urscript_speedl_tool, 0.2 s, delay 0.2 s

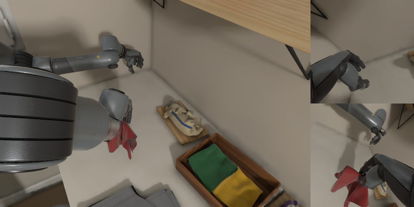R -111 543 546, 1 100 8, 4 -8 100, 0, tips 17 42 121, 24 57 124, 6 58 124, -13 53 121. L -82 556 947, 13 98 17, -57 21 -79, 36, tips 17 -20 124, 26 -73 125, 6 -74 124, -15 -74 121. Camera 740, 2 64 77, 100 -3 0

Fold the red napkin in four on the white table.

speedl(in_tool([-0.089, -0.050, -0.025, -0.03, -0.05, 0.47]), a=5) # right
rq_move(254) # right
set_thumb([0.000, 0.000, 0.000]) # right
set_index([0.000, 0.000, 0.000]) # right
set_middle([0.000, 0.000, 0.000]) # right
set_ring([0.000, 0.000, 0.000]) # right
speedl(in_tool([0.000, 0.000, 0.000, 0.00, 0.00, 0.00]), a=5) # left
rq_move(158) # left
set_thumb([0.000, 0.000, 0.000]) # left
set_index([0.000, 0.000, 0.000]) # left
set_middle([0.000, 0.000, 0.000]) # left
set_ring([0.000, 0.000, 0.000]) # left
